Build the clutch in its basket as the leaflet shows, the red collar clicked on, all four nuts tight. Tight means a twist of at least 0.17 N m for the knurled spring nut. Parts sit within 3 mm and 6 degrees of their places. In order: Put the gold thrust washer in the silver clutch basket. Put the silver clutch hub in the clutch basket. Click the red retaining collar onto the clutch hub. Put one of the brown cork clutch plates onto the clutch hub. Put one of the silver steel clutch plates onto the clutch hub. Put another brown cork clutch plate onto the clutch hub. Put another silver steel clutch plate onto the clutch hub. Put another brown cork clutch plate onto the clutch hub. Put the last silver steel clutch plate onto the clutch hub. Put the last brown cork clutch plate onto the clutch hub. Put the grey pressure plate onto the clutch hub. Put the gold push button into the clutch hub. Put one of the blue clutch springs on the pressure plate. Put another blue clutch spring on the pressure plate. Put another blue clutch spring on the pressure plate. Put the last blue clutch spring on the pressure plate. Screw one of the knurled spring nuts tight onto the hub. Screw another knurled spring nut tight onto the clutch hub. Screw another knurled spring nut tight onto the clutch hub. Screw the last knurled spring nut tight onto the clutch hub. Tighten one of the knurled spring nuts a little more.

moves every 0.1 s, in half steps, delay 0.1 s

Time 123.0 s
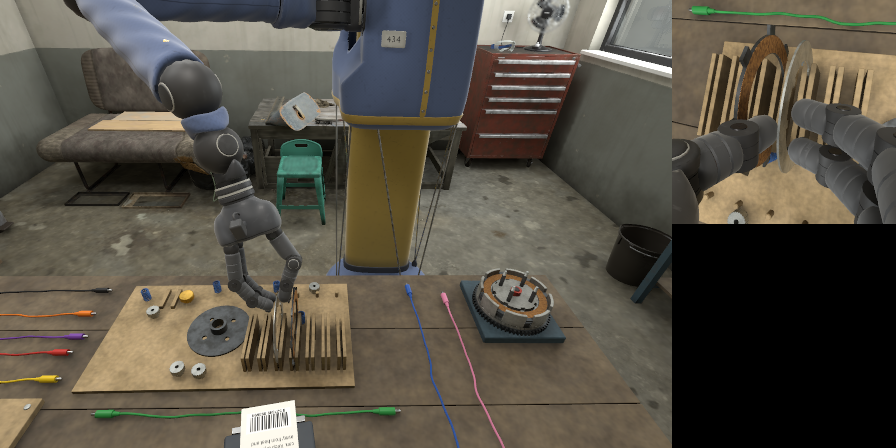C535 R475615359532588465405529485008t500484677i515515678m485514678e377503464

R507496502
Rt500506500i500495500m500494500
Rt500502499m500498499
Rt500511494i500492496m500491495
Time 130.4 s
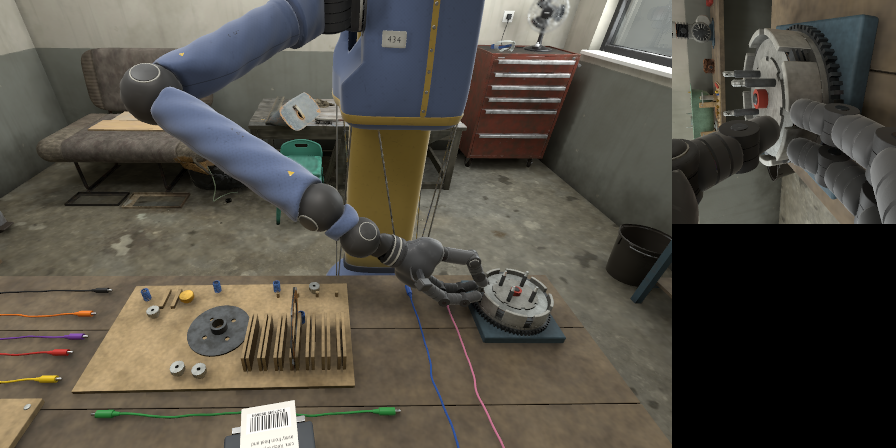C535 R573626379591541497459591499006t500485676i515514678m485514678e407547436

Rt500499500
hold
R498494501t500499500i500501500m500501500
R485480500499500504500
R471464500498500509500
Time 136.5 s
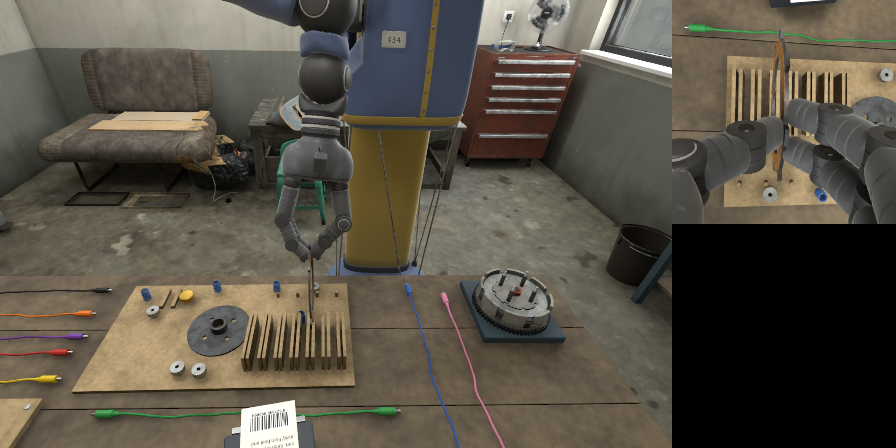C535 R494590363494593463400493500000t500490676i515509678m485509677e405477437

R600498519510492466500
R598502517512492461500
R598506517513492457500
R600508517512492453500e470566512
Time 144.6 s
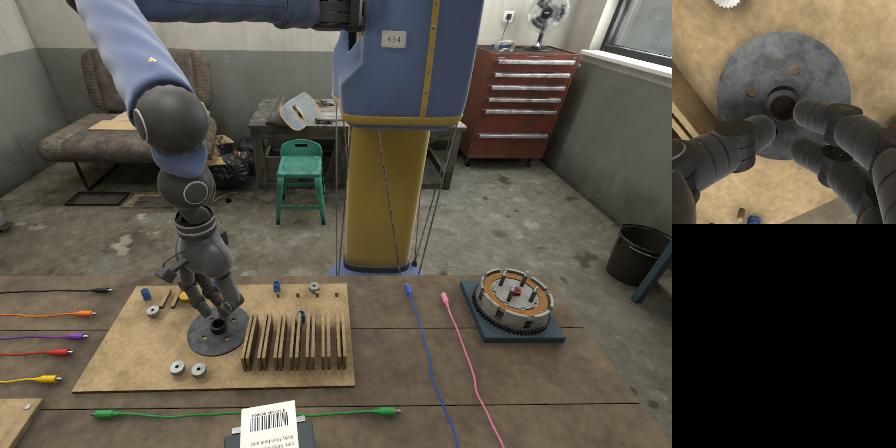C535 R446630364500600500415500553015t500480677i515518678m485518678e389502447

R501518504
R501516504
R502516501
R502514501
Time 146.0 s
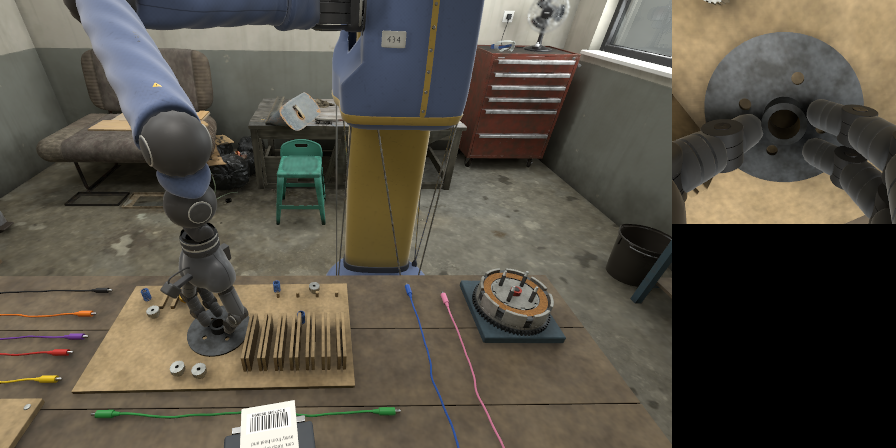C535 R446637364500600500415500553028t500474677i515525678m485525678e390506446

Ri500499500m500494500
Rm500494499
Ri500500499m500494500
Rm500495500
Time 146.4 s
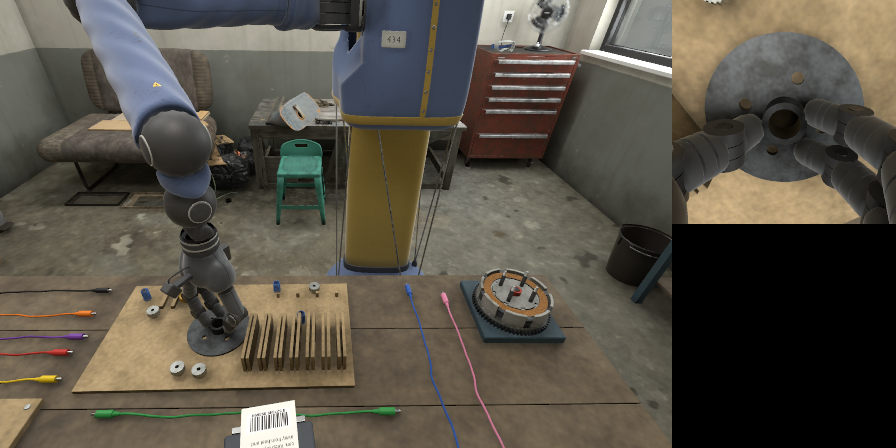C535 R446637364500600500415500553024t500474677i515523679m485518678e390506446

Rm500495500
Rm500494500
Rt500505499i500496499m500497499
Rt500511496i500492497m500494497
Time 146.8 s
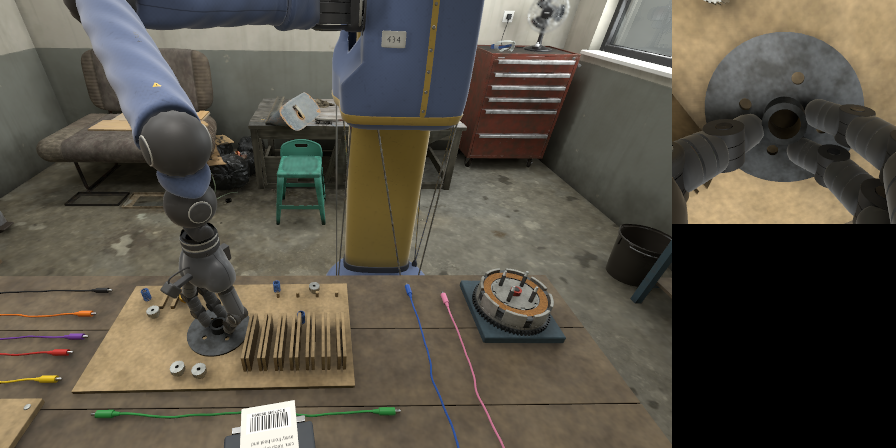C535 R446637364500600500415500553022t500474677i515524678m485513679e390506446

Rt500516494i500488496m500491495
hold
Ri500487496m500493497
Rm500495498
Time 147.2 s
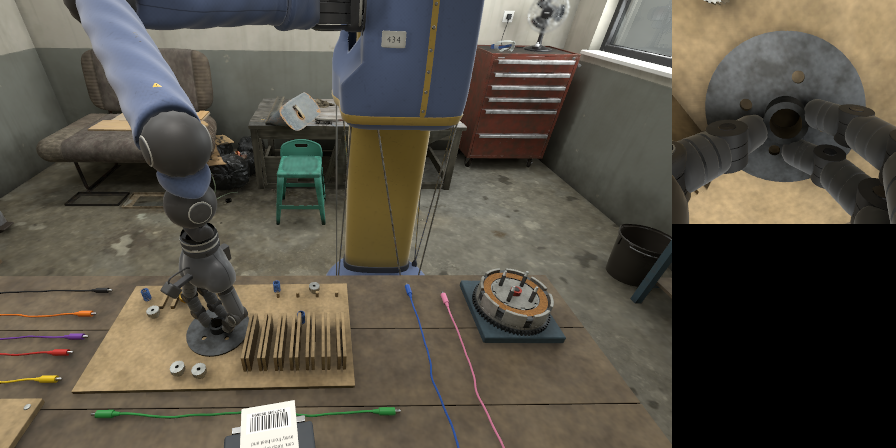C535 R446637364500600500415500553016t500477676i515523678m485509676e390506446

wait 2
R503492503
R501482504
R499470502
R497452503
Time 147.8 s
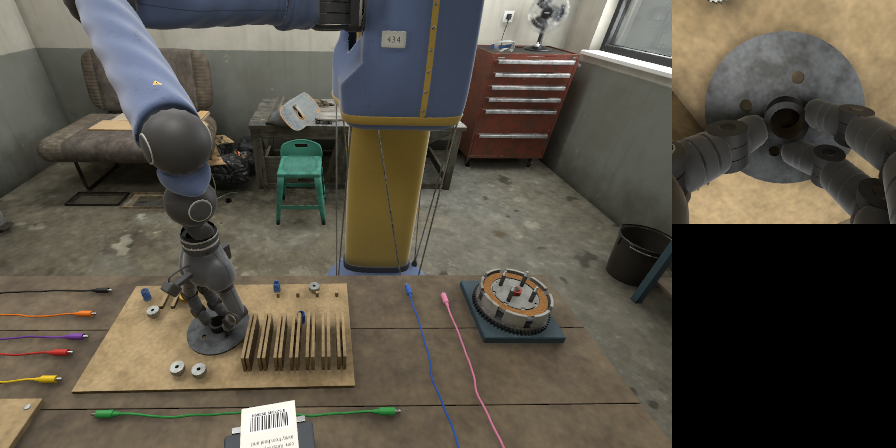C535 R446636364500600500415500553016t500477676i515523678m485509676e390506447

R500436506e494470510
R519424509t500515495i500485495m500494498e502464501
R546422510t500517494i500483495m500493498
R573436509t500518493i500482494m500491497e523470477
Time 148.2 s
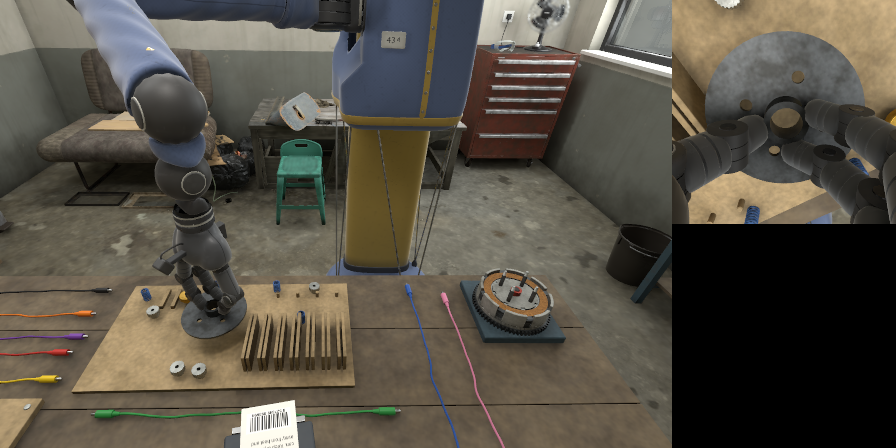C535 R446624365500600499415500553016t500478676i515523678m485509676e388499449

R593454508i500481493e538460463
R602466510i500480493m500491496e546458457
R603470512e546474457
R603474512e544492457
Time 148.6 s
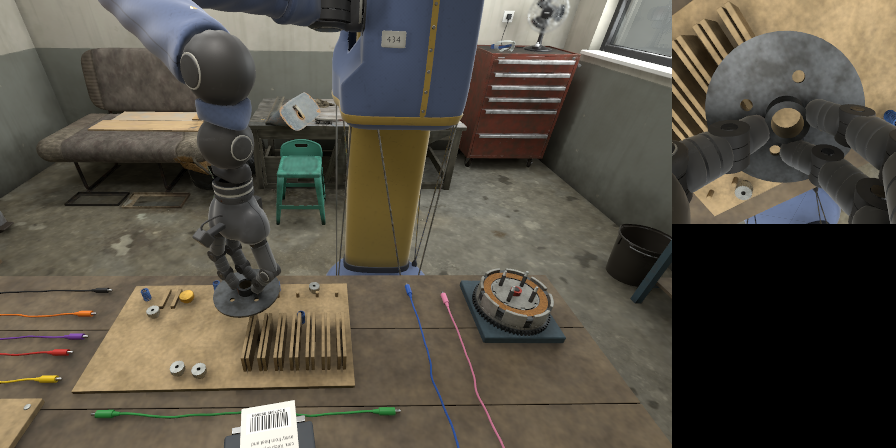C535 R465613367499600500415500553015t500479676i515524678m485508677e396490442

R603478512e546496457
R604482511e558476453
R606484511501498498500e566462453
R606484511e565474456
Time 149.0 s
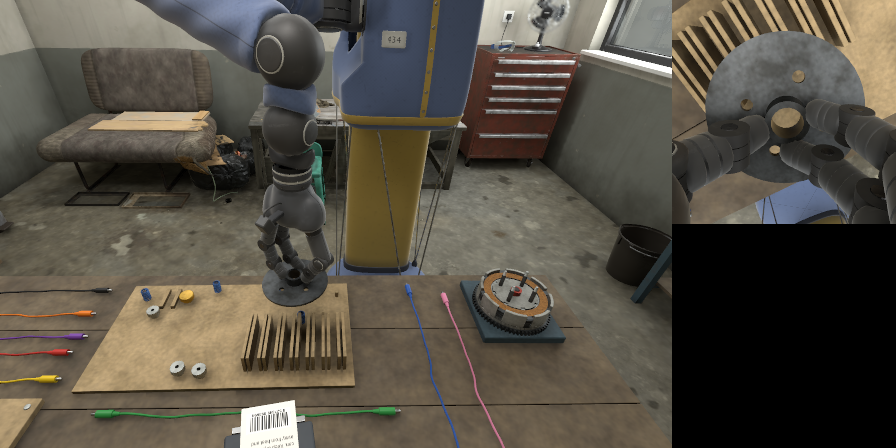C535 R487609370499600500415500553015t500479676i515524678m485508677e407486432

R604484511e563492456
R604488511500500500500i500480492m500493497e565500456
R606488509e567498457
R606490511
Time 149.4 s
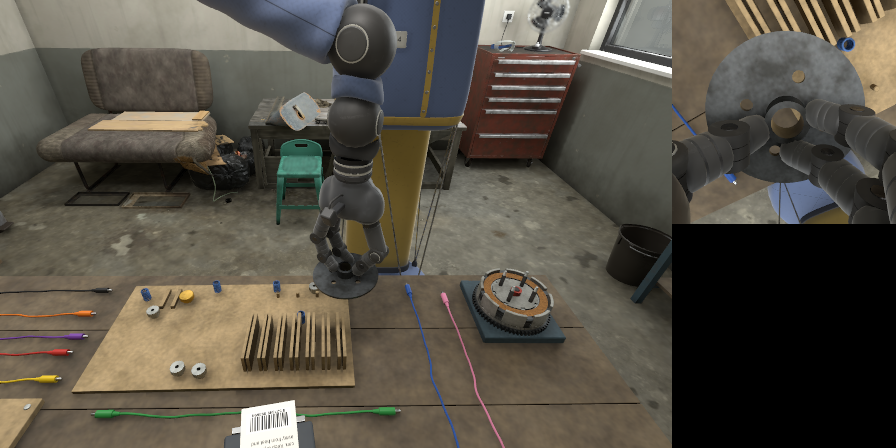C535 R510606372500600500415500553015t500479676i515524678m485508677e423481422

R604490511
R606492511
R604492511e578502465
R606494511e580502466
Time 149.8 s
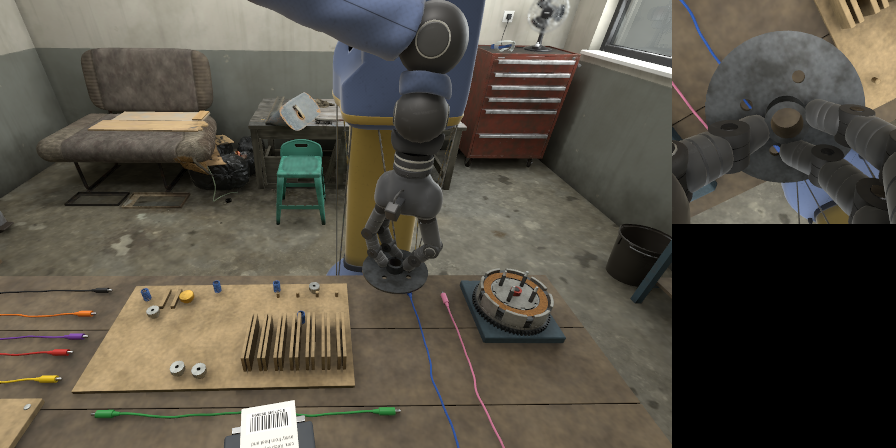C535 R533605374499600500415499553015t500479676i515523678m485508677e440481413

R606496511e585500469
R606496511499498498500e597476476
R606496511e598474480
R604496511e592496480
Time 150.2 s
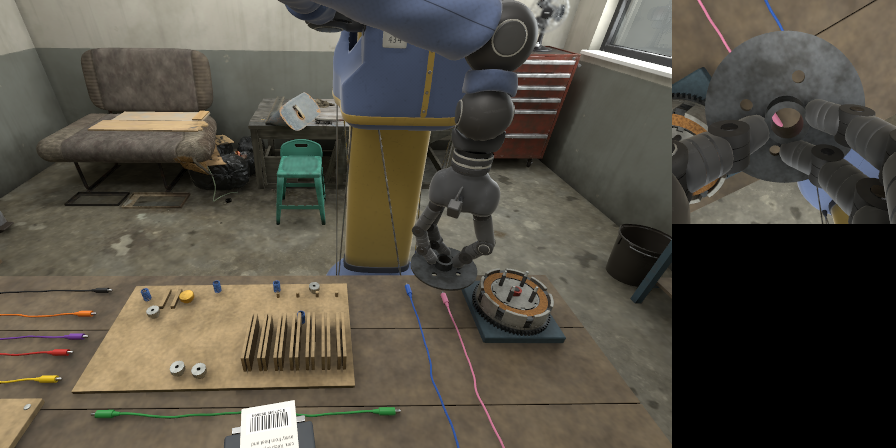C535 R557605376500600501415499552015t500479676i515523678m485508677e461478407

R604500511e588512481
R602504510
R600506511
R589510509
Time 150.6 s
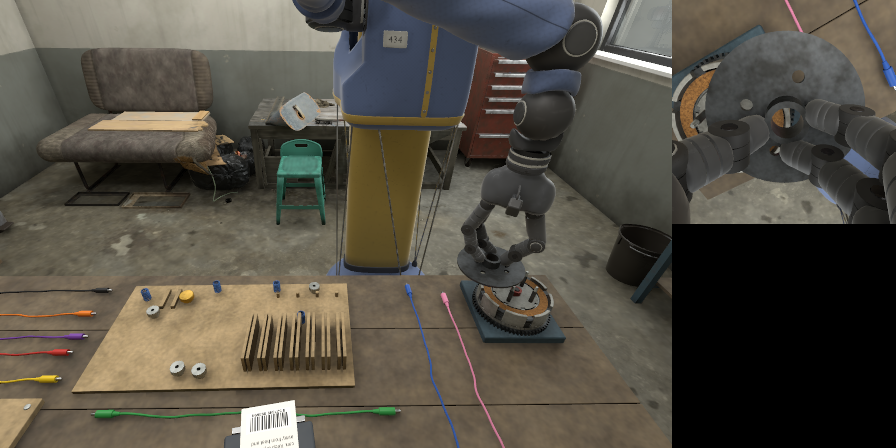C535 R580605378500600500414500552015t500479676i515523678m485508677e482478403

R574514507
R545518505
R519520503i500479492m500494498
R505512503
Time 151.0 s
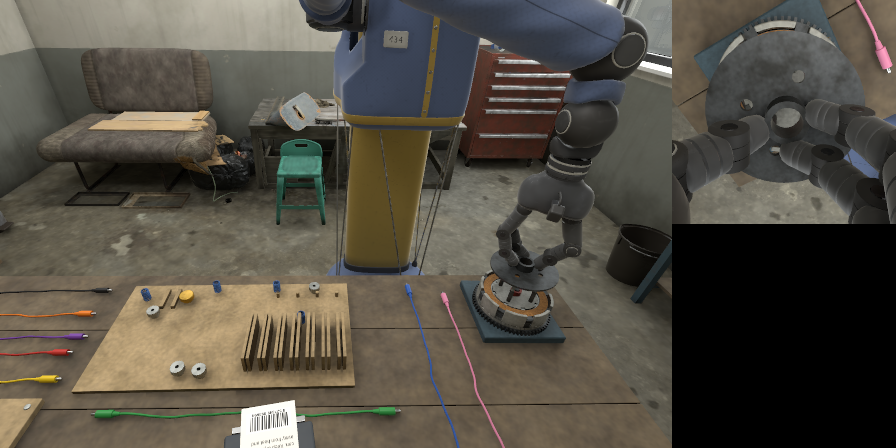C535 R595609380500600500414500552015t500479676i515523678m485508677e496482401

R501502504
hold
hold
R502502501499504504500
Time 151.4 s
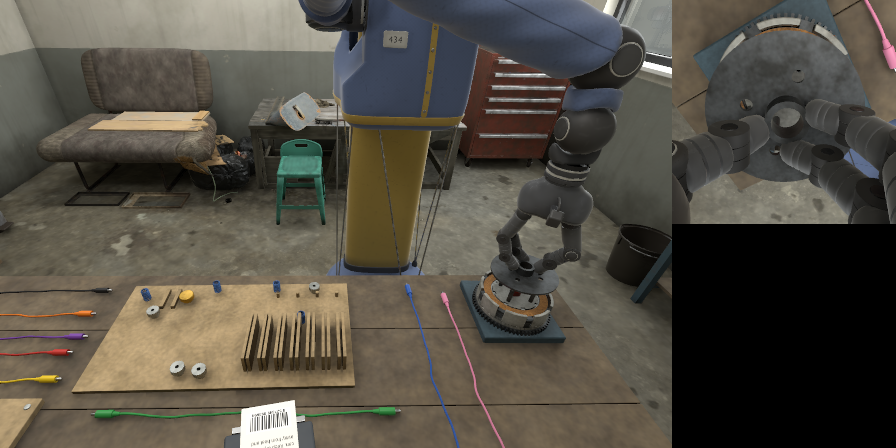C535 R596611380500600500414500552015t500479676i515523678m485508677e497484401

R502506499500506508500
R504512499500504506500
R501514498499504504500
R500516500
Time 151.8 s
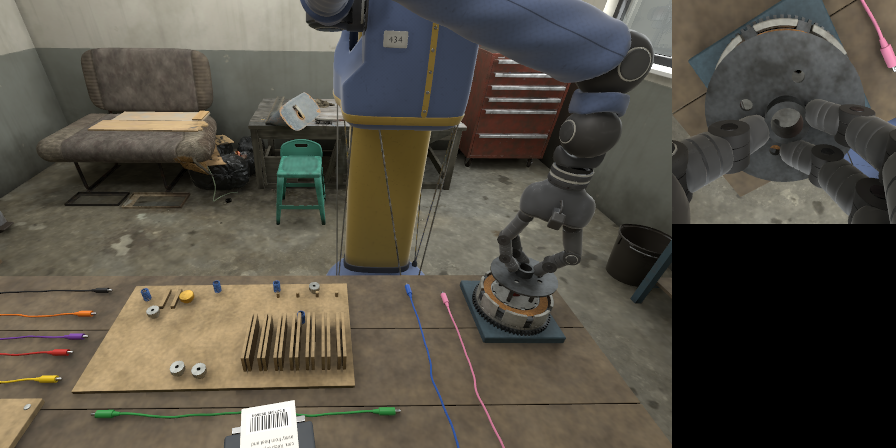C535 R596613379497600500416497554015t500479676i515523678m485508677e501485401

R501514502
R501514504
R503516503
R502516501
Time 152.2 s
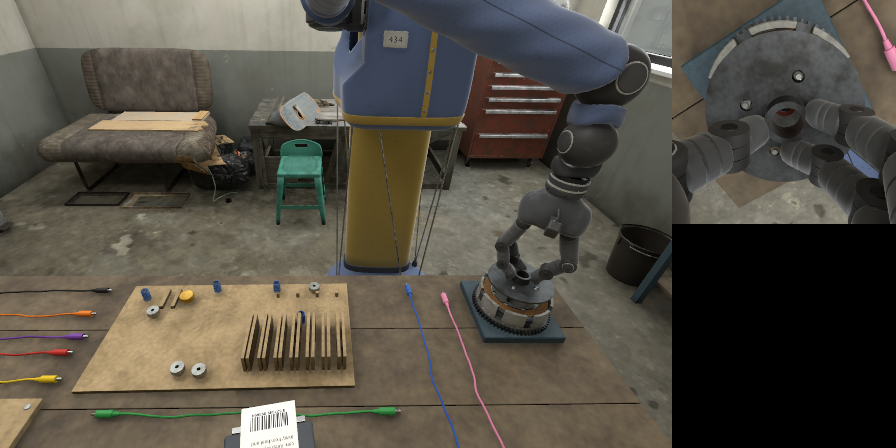C535 R596617379496600500417496555015t500479676i515523678m485508677e502487400

R502514501
R501514502
R501514502e510508499
R502514501
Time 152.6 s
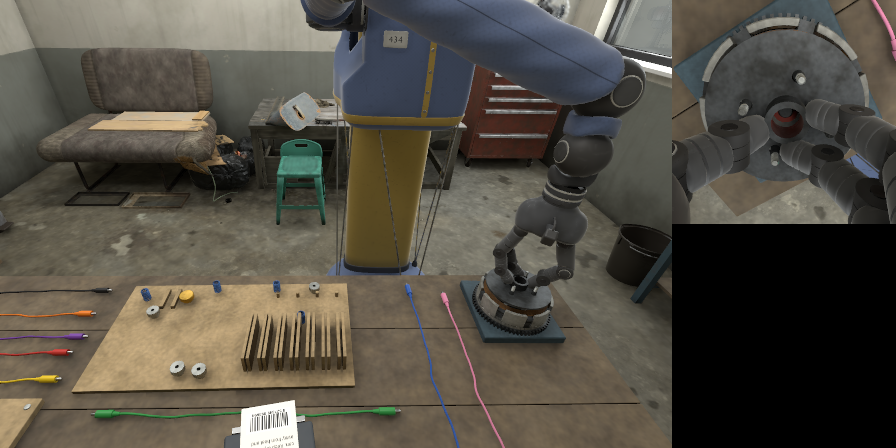C535 R596621379496600500417496555015t500479676i515523678m485508677e502490400

R502512501
R501506502
hold
hold
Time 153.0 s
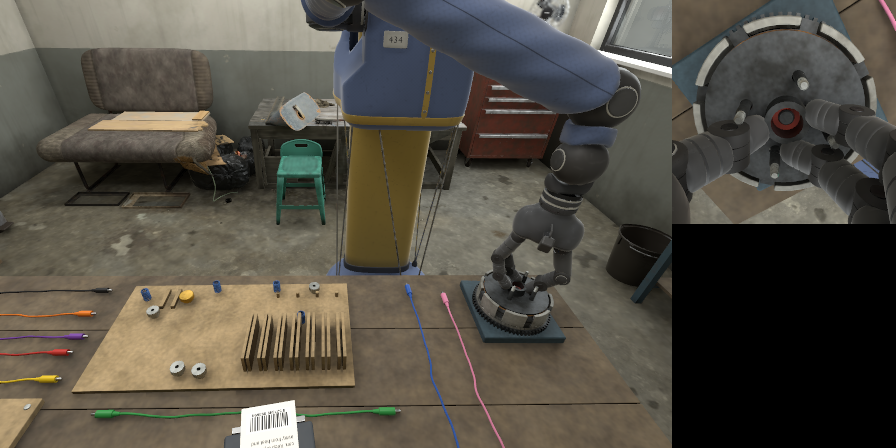C535 R596624379496600500417496555015t500479676i515523678m485508677e503491400

R502500501t500513496i500483494m500496499
Rt500504498i500494498m500499499
Rt500499500i500501500m500501500
Rt500498500i500502500m500502500
Rt500497500i500503500m500504500
R501494504t500496500i500504500m500505500
R501478504t500489500i500509499m500521500
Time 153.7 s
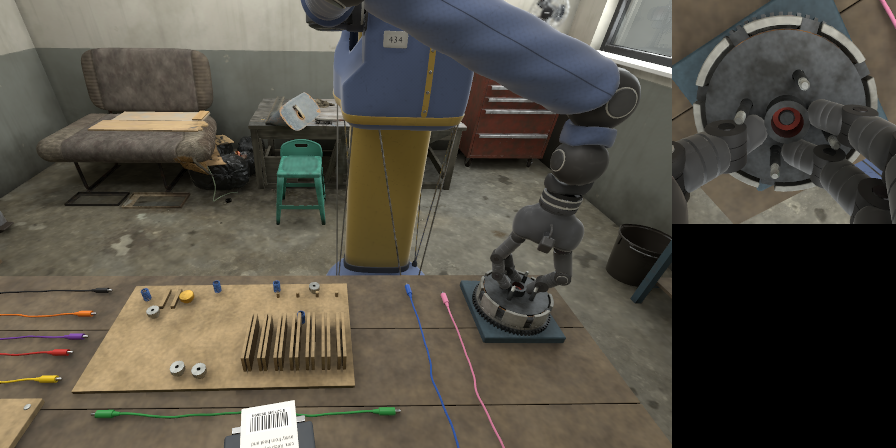C535 R596624379496600500417496555019t500476676i515526678m485510677e503491400

R501460502i500510500m500521501
R494450502t500494500i500509499m500515501
R484452502t500499500i500501500m500505501
R453462504501506502500t500502500i500495500
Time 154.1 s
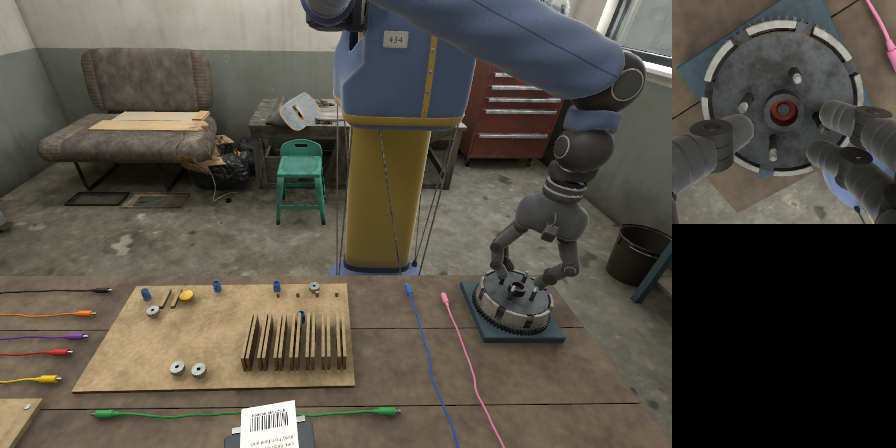C535 R595617379496600500417497555044t500466676i515535678m485530678e501487400

R422472502501512502500
R402480504500514500500
R398486505500516500500i500498500e399490510
R398490505500518500500e402494514
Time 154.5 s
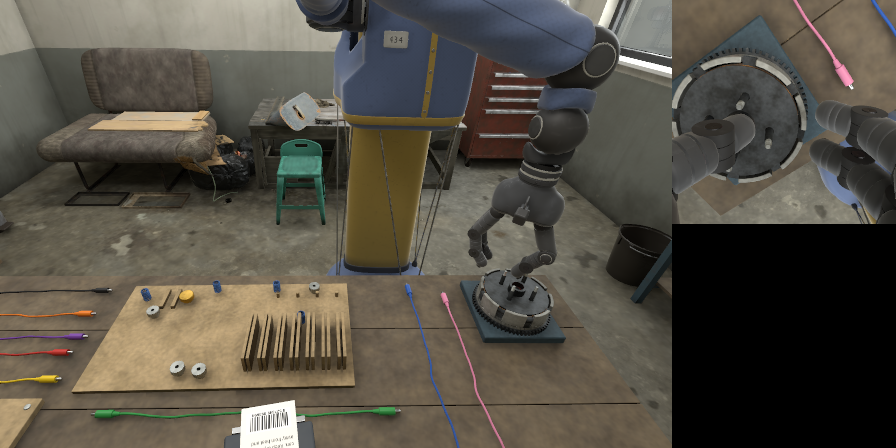C535 R579611379495600500421497561040t500468676i515531678m485530678e485482401

R400492504500518500500e403498518
R398494505500520500500e404500521
R396494505501522502500e407498525
R396496505501522502500
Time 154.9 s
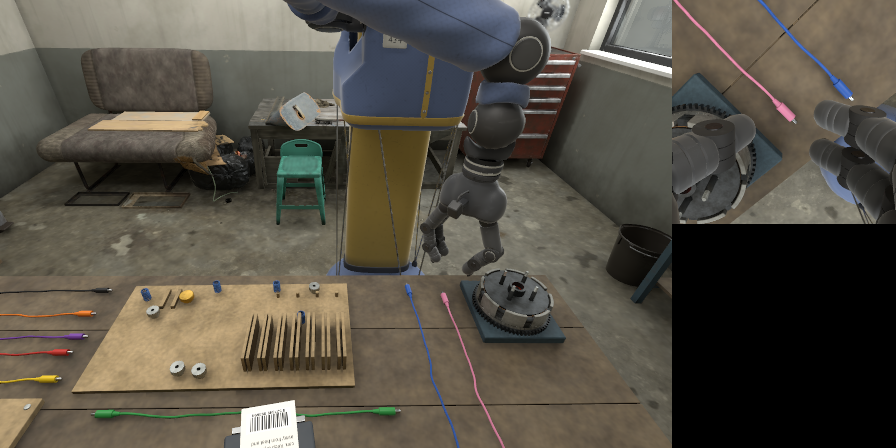C535 R556609380496600500431498572040t500468676i515530678m485530678e463481405

R395498503500524500500
R395498503500524500500
R396500505500524500500e409506539
R396500505500526500500e414506542
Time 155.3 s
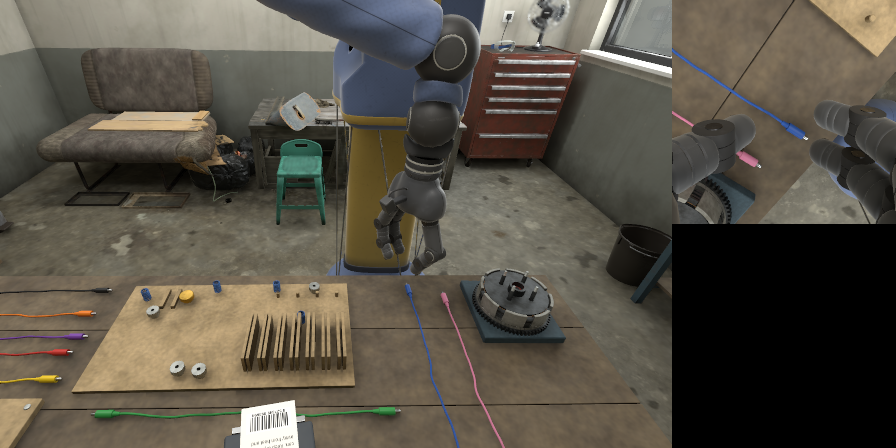C535 R532609380497600500445498583040t500468676i515530678m485530678e441481413

R398500505500526500500e413508546
R398502505500524500500e416510549
R397500503500524500500
R398502505500526500500
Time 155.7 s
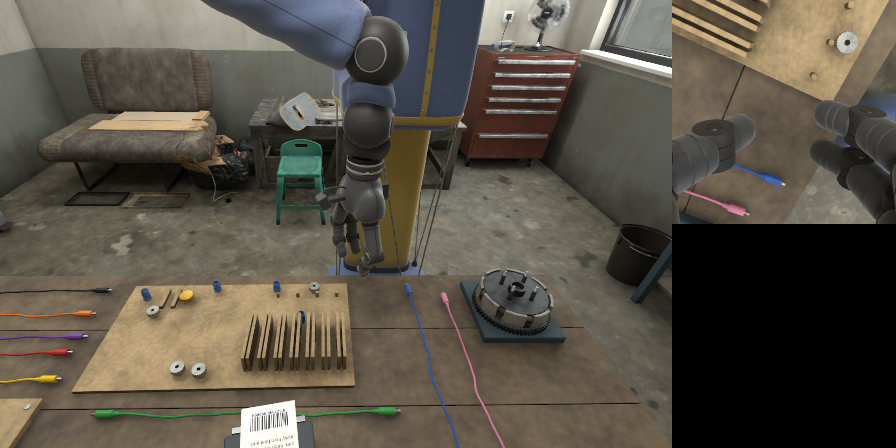C535 R509610381498600501462499592040t500468676i515530678m485530678e421482423

R396504505498526501500
R396506505499524502500e432512555
R396506505501524502500e436510556
R398506505500524500500e435512561
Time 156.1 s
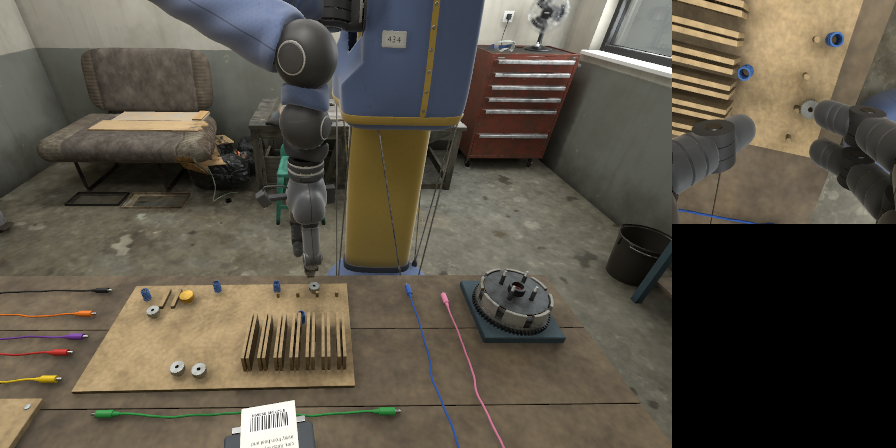C535 R485611381498600500481499598040t500468676i515530678m485530678e403485436

R396508505500524500500
R396510505498522501500
R398512505498522501500
R400514504500520500500e453520556
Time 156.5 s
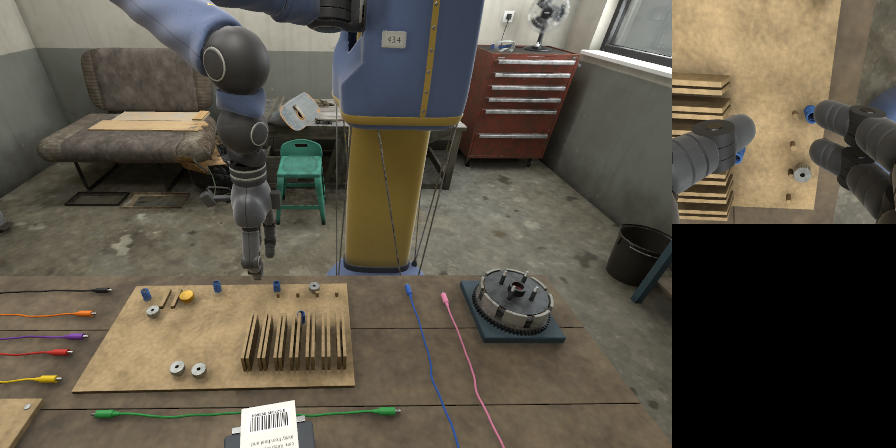C535 R461614381499600500499500600040t500468676i515530678m485530678e389488450

R400516504500518500500e460516552
R400520504498518501500e462520552
R406524504498518501500e467524546
R421532505500514500500e476524533
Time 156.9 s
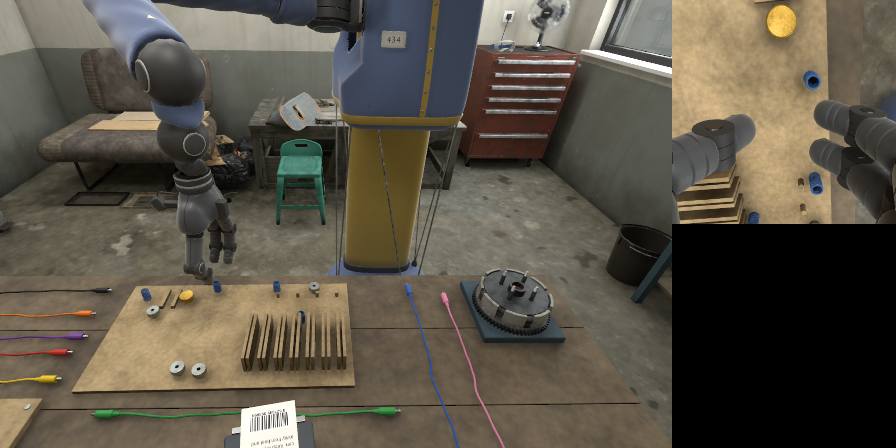C535 R438618381500600500514500599040t500468676i515530678m485530678e379492463

R439536504501510502500e486524518
R466534503499506502500e492522508
R488528501e499516498
R498514501
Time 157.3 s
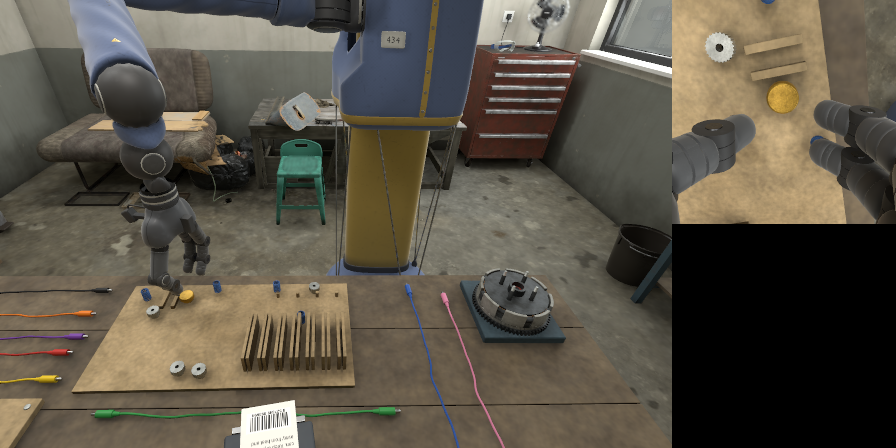C535 R424627382500600501522499598040t500468676i515530678m485530678e375497468

hold
hold
hold
R503512503
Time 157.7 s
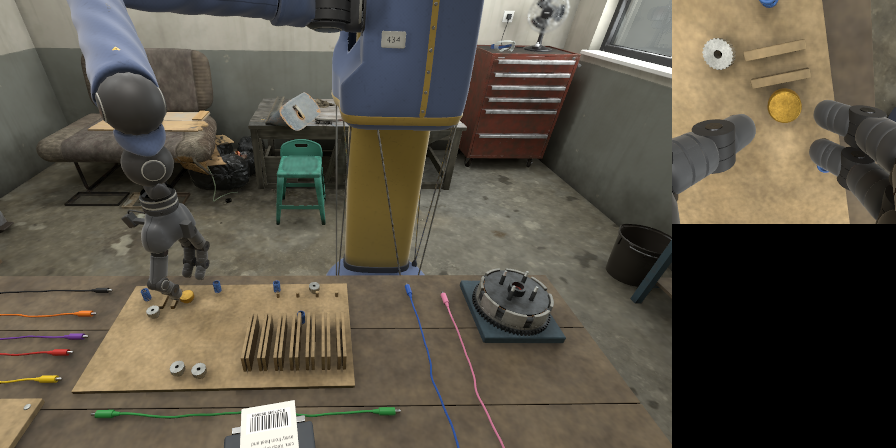C535 R424629382500600500522500598040t500468676i515530678m485530678e375497468

R505528503
R505532503
R502524501
R501520502
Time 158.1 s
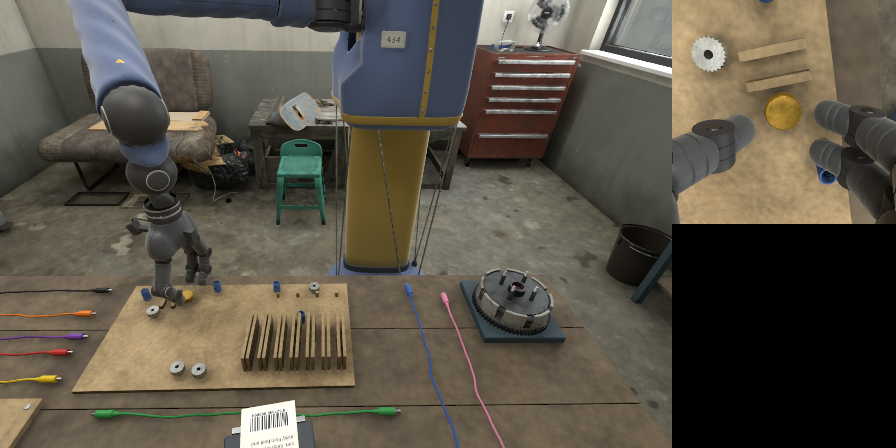C535 R424634382500600500522500598040t500468676i515530678m485530678e376500467

R501516502
R502508501
hold
hold
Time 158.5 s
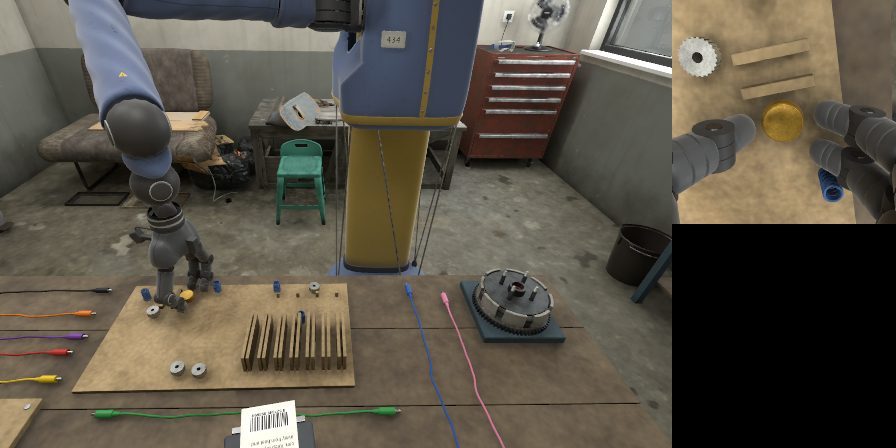C535 R424638382500600500522500598040t500468676i515530678m485530678e376502466

R501498502t500503500i500496500m500496500
R501500502t500504500i500495500m500495500
Rm500495500
R500500500t500504500i500495500m500495500
Rt500504500i500495500m500495500
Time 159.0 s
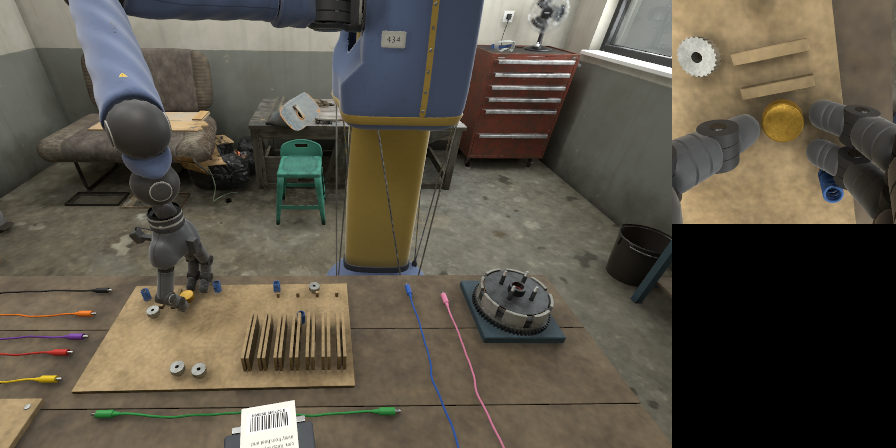C535 R424638382500600500522500598033t500471676i515526678m485527678e376502466

Ri500495500m500495500
Rt500504500i500495500m500495500
Rt500499500i500501500m500495500
Ri500501500m500495500
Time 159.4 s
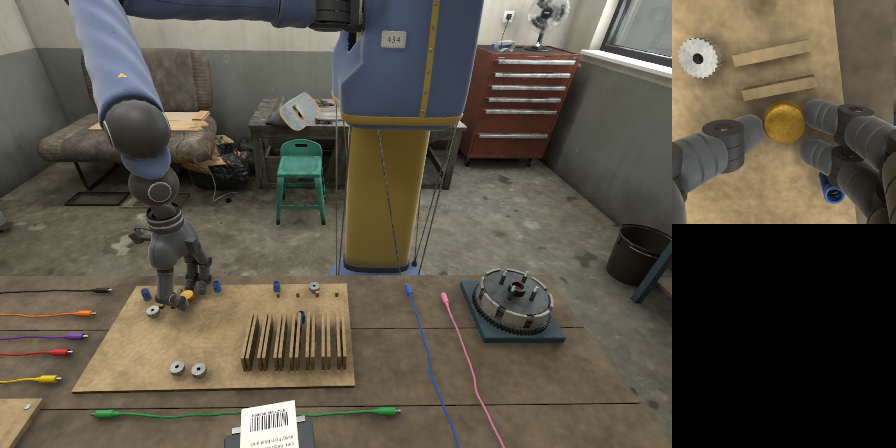C535 R424638382500600500522500598025t500475676i515523678m485522678e376502466

Rm500495500
Rm500495500
Rm500495500
Rm500495500
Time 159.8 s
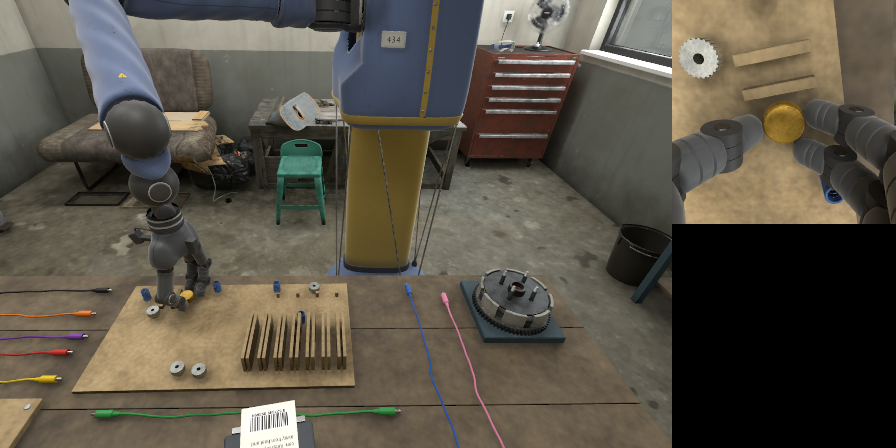C535 R424638382500600500522500598024t500474676i515523678m485517678e376502465

Rm500495500
Rt500499500m500495500
Rm500495500
Rm500495500
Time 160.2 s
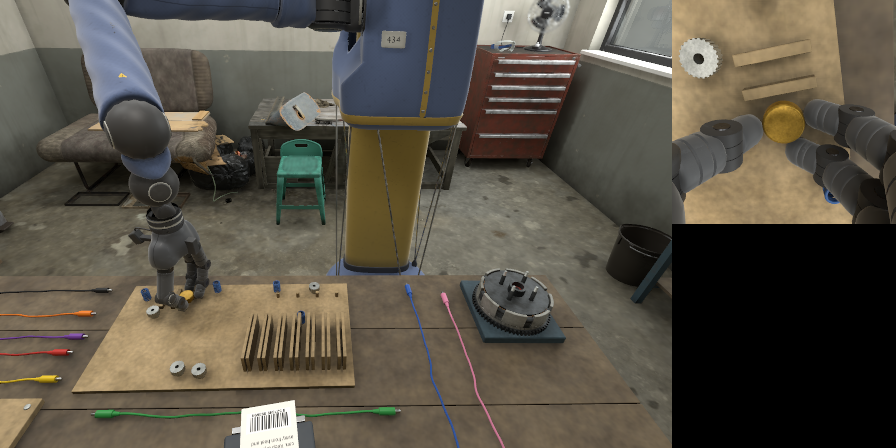C535 R424638382500600500522500598022t500473676i515523678m485512678e376502465

Rt500501500i500499500m500499500
Rt500505499i500496499m500498499
Rt500509498i500493499m500496498
R502498501i500493498
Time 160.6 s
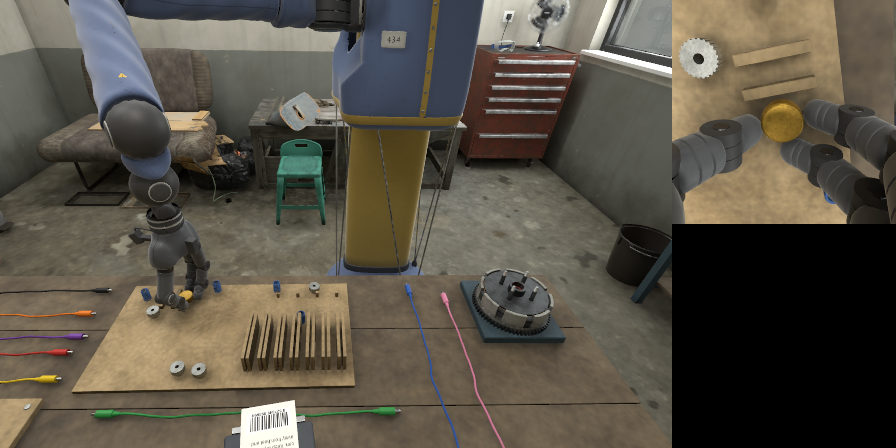C535 R424639382500600500522500598019t500474676i515523678m485508678e376502466

R503494503t500507498i500493498m500496498
R503484503t500507498i500492498
R507470502
R525456500500502500500t500504499i500494498m500500501
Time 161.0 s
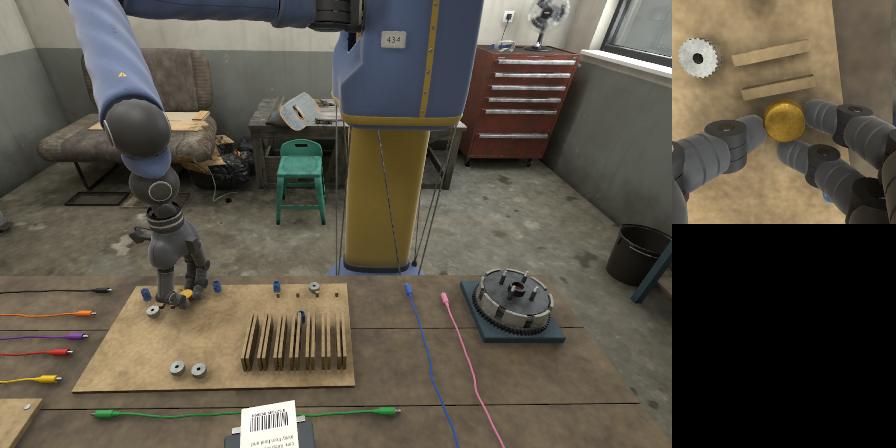C535 R424638382500600500522500598015t500477676i515522678m485506676e376501466

R548448500i500493498e509478487
R574448499500502500500m500499500e519476472
R593454498500504500500t500506498i500492498m500498499e528480459
R605460497500506500500t500507498e535484451
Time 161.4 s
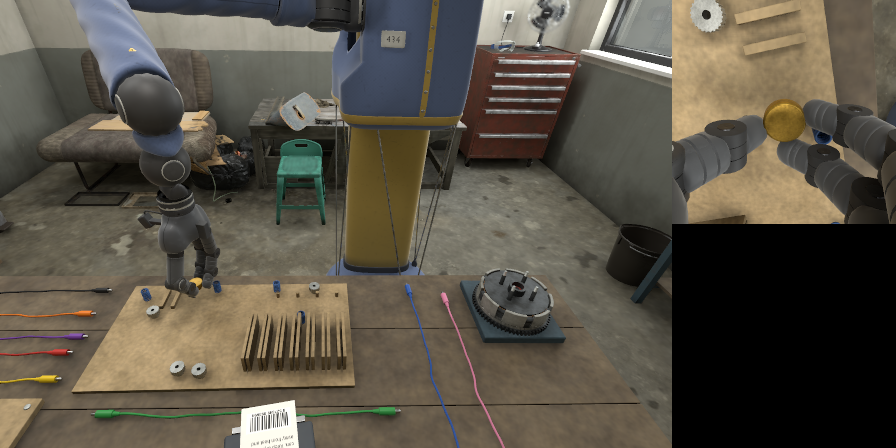C535 R434628382500600500523500597015t500477676i515522678m485506677e378497464

R609464498502506499500i500491497m500498499e539488446
R607468498502506499500i500490497m500497499e541490445
R609472498500506500500t500507498e547492442
R611476497499506498500e549490443
